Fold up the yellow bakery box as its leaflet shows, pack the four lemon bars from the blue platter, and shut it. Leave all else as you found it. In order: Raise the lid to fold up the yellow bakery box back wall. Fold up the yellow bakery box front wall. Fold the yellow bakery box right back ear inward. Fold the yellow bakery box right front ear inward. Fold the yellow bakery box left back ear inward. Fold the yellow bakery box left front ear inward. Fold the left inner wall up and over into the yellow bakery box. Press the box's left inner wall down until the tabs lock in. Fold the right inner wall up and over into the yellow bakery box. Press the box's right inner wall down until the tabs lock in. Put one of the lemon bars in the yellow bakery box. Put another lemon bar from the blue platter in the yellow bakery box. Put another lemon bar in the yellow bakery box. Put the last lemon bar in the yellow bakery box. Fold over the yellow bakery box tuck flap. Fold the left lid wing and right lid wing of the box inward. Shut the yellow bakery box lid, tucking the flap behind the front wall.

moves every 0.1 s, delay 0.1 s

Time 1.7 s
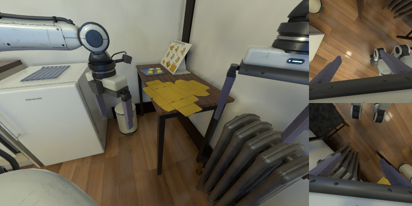C535 R561553299500600500417500555128e596498234 L468575330500600500584500445128e398505302 E533534

hold
R500498500 L500498500
R500492500e500492500 L500492500e500492500
R500484500e500483500 L500484500e500483500
R500478500e500478500 L500478500e500478500
R500474500e499477500 L500474500e500477499
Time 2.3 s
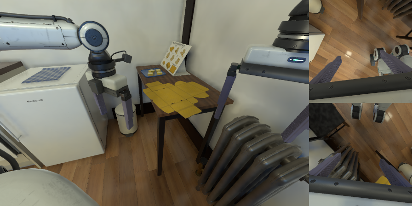C534 R561553299500600500417500555128e596498234 L468574330500600500584500445128e398505302 E533534

R500474500e499478500 L500474500e500477499
R500478500e500479500 L500478500e500479500
R500480500e500479500 L500480500e500479500
R500480500e500479500 L500480500e500479500
R500480500e500479500 L500480500e500479500
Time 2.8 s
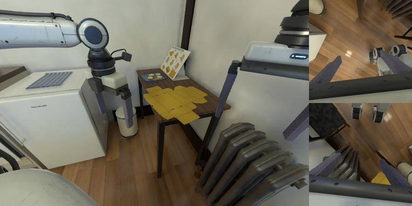C535 R561552299500600500417500555128e596499234 L468573330500600500584500445128e398506302 E533534

R500480500e500480500 L500480500e500479500
R500483500e501481500 L500483500e500481501
R500489500e502484500 L500489500e499485501
L500496500
hold
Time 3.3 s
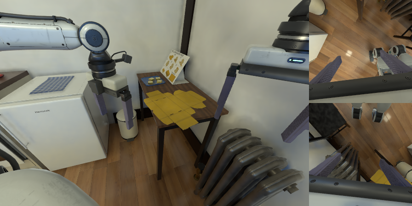C534 R561554299500600500417500555128e596499234 L468575330500600500584500445128e398506302 E533534

L500500500
hold
hold
hold
hold
L498499501500499499500
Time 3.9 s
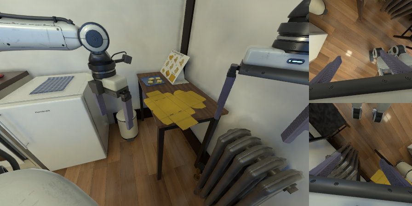C535 R561553299500600500417500555128e596498234 L468575330500600500584500445128e398505302 E533534

L496499501500497499500
L494499501500496498500
L493499502499495498500e491506495
L493499502499494497500e492506494
L493500501499494496500e489510493
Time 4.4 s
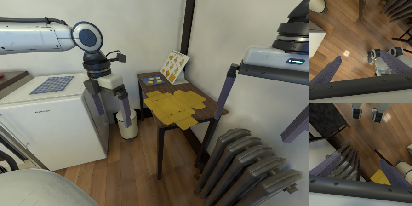C535 R561554299500600500417500555128e596498234 L465574331504600499588496452128e394509300 E533534

L492501500498494496500e488515494
L493501500498493496500e488517495
L494502500497492495500e488519495
L496503499497493494500e489521496
L499504498496494494500
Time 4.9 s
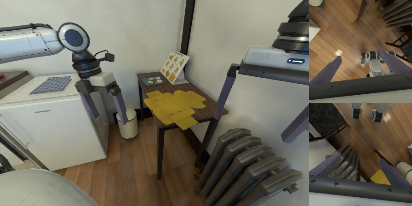C534 R561553299500600500417500555128e596498234 L462575331513599496592487463128e388517298 E533534

L501505497496495494500
R500500500 L504505497495496494500e495526503
L508505496495497494500e497529506
L511505495495498494500e501528509
L514504494496500495500e503527512
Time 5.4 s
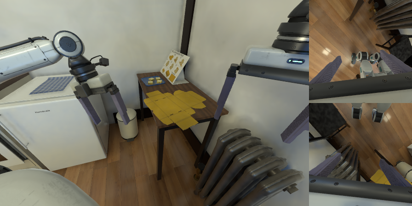C535 R561553299500600500417500555128e596498234 L465578328527596488592471473128e385534299 E533534

L517504494496501496500
L520503493496502496500e511524517
Re500500500 L522501493496504497500e514519519
L522499493497505498500e518514521
L524497492498506500500e521509524
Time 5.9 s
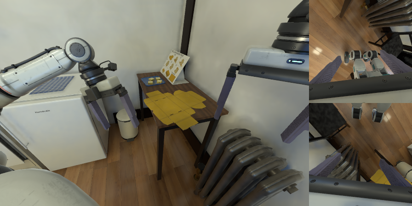C535 R561553299500600500417500555128e596498234 L474579325531593481589464471128e389544306 E533534

L523496492500506501500e522506522
L522494493501507502500e523502522
L520495493502507503500e522497520
L518494494503506504500e524492519
L515493494504506505500e522489517
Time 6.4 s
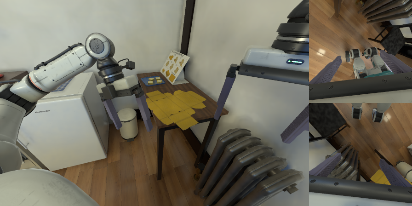C535 R561554299500600500417500555128e596498234 L486577321525594478586468460128e402546318 E533534

L513492496505506505500e521487515
Re500499500 L511492497505505505500e521484513
L510493498505504506500e519481510
L507493499506503506500e518481508
L505492500506503506500e515482506
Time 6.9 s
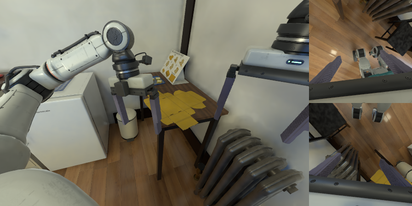C535 R561554299500600500417500555128e596498234 L492573319513598486585482450128e414538326 E533534

L504493500506503505500e514482504
L503494501506502505500e512484503
L502494501505501504500e511486502
L501495501504500504500e509490502
L501496501504500503500e507491501
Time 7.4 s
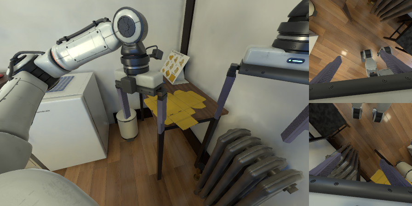C534 R561553299500600500417500555128e596498234 L494569319503600496584496445128e422529328 E533534

L501497501503501502500e504492500
hold
hold
hold
B500500501
B500500507
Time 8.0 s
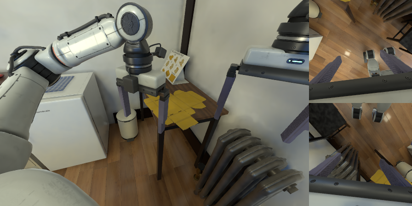C535 R561553299500600500417500555128e596498234 L494568320500600500583500445128e424526328 E533534

B500500517
B500500528
L499500501 B500500537
R499500501 B500500546
L499500500 B500500554
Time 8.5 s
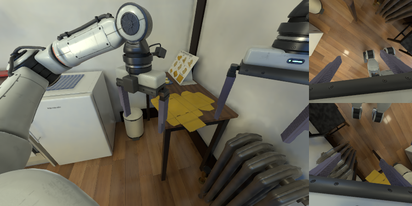C534 R561553299500600500417500555128e596498234 L494568320500600500583500445128e424526328 E533534

L499500500500499500500 B500500561
R499500500 B500500567
B500500573
B500500576
B500500578
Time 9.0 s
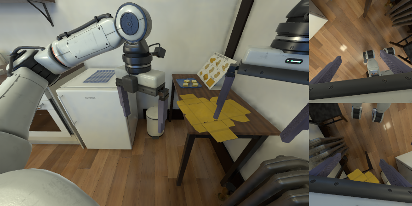C535 R560553300500600500417500555128e595498238 L494568320500600500584500446128e420526326 E533534

B500500580
B500500580
B500500578
B500500575
B500500571
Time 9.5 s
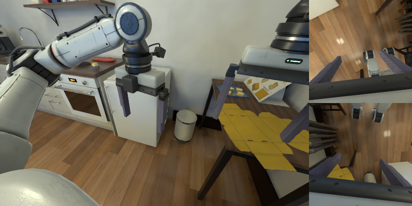C535 R560553300500600500417500555128e596498235 L494568320500600500584499445128e423526328 E533534

B500500566
B500500560
B500500552
B500500544
B500500535
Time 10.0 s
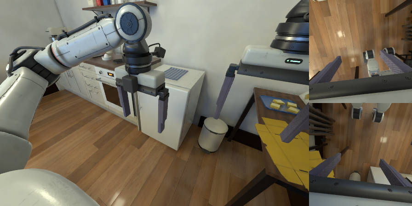C535 R561553300500600500417500555128e596498236 L494568320500600500584499445128e422526327 E533534

R501500499 B500500525
L501500500 B500500515
hold
R501500500 L501500500
hold
